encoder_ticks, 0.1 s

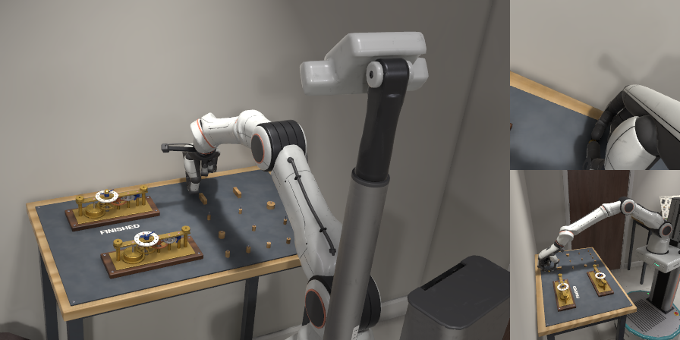R joints 16 54 63 -27 32 20, 852 -242 3, 0 0 -100, 86 -51 0, 0, tips 25 51 155, 26 78 157, 9 61 94, -14 58 84, -30 58 76. Torso joints 537. Base. Camera -537 833 1067, 63 -60 -49, -66 -75 8
2233,2663,2766,1746,2416,2272,0,25,51,155,26,78,157,9,61,94,-14,58,84,-30,58,76,537,0,0,2048

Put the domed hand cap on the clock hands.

2232,2649,2775,1754,2421,2259,0,26,60,150,28,69,152,9,62,90,-14,59,80,-30,59,73,537,0,0,2048
